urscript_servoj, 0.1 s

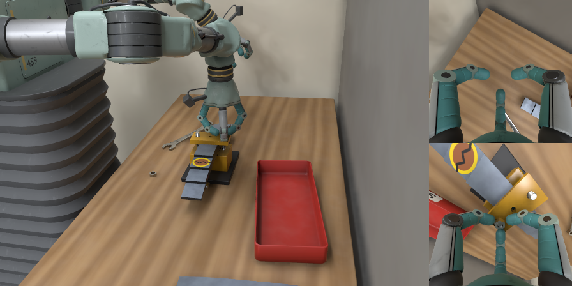R joints 91 -3 -104 75 -112 91 126, 500 89 932, 0 0 -100, -25 97 0, 24, tips 0 -20 132, 17 10 133, -18 10 133. L joints 93 75 -96 128 -158 95 -1, 497 419 1039, 57 25 -78, 75 -55 37, 41, tips 0 28 133, 25 -14 133, -25 -14 133. Torso joints 412. Base. Camera 698 -824 1368, -21 87 -44, 98 21 -4
servoj([1.5860, -0.0461, -1.8234, 1.3060, -1.9619, 1.5804, 2.1972]) # right
rq_move(213) # right
set_thumb([0.000, -0.020, 0.132]) # right
set_index([0.017, 0.010, 0.133]) # right
set_middle([-0.018, 0.010, 0.133]) # right
servoj([1.6274, 1.3040, -1.6747, 2.2282, -2.7584, 1.6574, -0.0166]) # left
rq_move(181) # left
set_thumb([0.000, 0.028, 0.133]) # left
set_index([0.025, -0.014, 0.133]) # left
set_middle([-0.025, -0.014, 0.133]) # left
set_torso([0.412])
set_base([0.000, 0.000, 0.0000])

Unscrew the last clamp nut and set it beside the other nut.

servoj([1.5678, -0.0453, -1.7942, 1.2987, -2.0008, 1.6152, 2.5506]) # right
rq_move(212) # right
set_thumb([0.000, -0.019, 0.132]) # right
set_middle([-0.017, 0.010, 0.132]) # right
rq_move(182) # left
set_thumb([0.000, 0.028, 0.132]) # left
set_base([0.000, 0.000, 0.0002])
